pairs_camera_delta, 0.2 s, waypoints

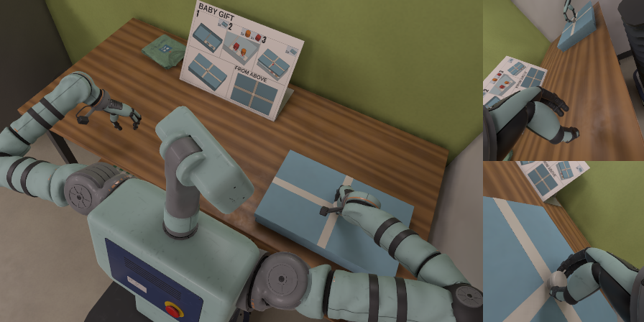R 285 132 1023, -5 55 83, 24 -80 55, 24, tips 12 21 104, 19 58 105, 4 58 104. L -366 -110 1114, -6 55 83, -98 14 -17, 32, tips 13 -17 105, 18 -62 106, 3 -62 105. Base. Camera 994, 7 -55 -83

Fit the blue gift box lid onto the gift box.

R: position x=+0 y=+6 z=+9 rotation rx=-0.3 ry=-0.3 rz=+0.1 grip=-15 thumb thumb_x=+2 thumb_y=+25 thumb_z=-9 index index_x=-1 index_y=-16 index_z=-5 middle middle_x=+0 middle_y=-8 middle_z=-2 | L: position x=+1 y=-1 z=+1 rotation rx=+0.0 ry=-0.1 rz=+0.0 | base forward=+0 left=+0 turn_left=+0.0
